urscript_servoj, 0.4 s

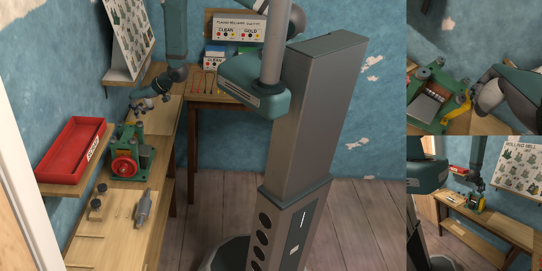R joints -44 54 127 -49 0, 392 344 197, 13 13 -98, 71 68 18, 0, tips 21 44 80, 18 47 124, 6 43 75. Torso joints 935. Base. Camera -622 808 890, 65 -49 -58, -59 -81 2
servoj([-0.7701, 0.9493, 2.2112, -0.8473, 0.0026])
rq_move(255)
set_thumb([0.021, 0.044, 0.080])
set_index([0.018, 0.047, 0.124])
set_middle([0.006, 0.043, 0.075])
set_torso([0.935])
set_base([0.000, 0.000, 0.0000])

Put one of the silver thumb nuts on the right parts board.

servoj([-0.7763, 0.9155, 2.1908, -0.7123, 0.0022])
set_thumb([0.021, 0.045, 0.080])
set_index([0.018, 0.047, 0.125])
set_base([0.000, 0.000, 0.0001])
